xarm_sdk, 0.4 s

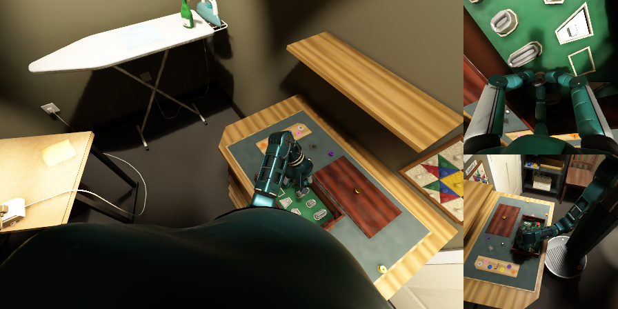R 481 -66 38, 2 -15 -99, 6 99 -15, 20, tips 0 -21 152, 14 8 152, -15 9 151. Base. Camera 91 30 765, 47 22 -86, 43 -90 0
arm.set_servo_cartesian([481.2, -66.3, 37.8, -171.2, 1.6, 176.7])
arm.set_gripper_position(117)
arm.move_thumb(0.0, -21.1, 151.7)
arm.move_index(14.4, 8.3, 151.6)
arm.move_middle(-15.3, 8.8, 151.1)
base.move(0.0, 0.0, 0.0)

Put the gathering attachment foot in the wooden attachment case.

arm.set_servo_cartesian([496.0, -68.8, 80.3, -171.7, 2.4, 178.3])
arm.set_gripper_position(180)
arm.move_thumb(0.0, -24.1, 151.7)
arm.move_index(20.9, 11.6, 151.4)
arm.move_middle(-20.7, 11.6, 152.0)
